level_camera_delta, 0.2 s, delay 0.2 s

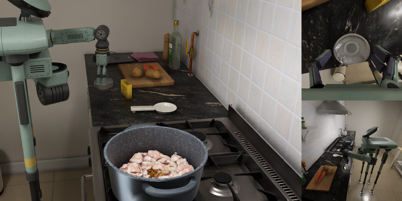R -230 644 1768, 0 100 0, -5 0 -100, 109. Base. Camera 693, 1 39 92, 100 -2 0

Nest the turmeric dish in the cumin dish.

R499476499500500500511 B500500500
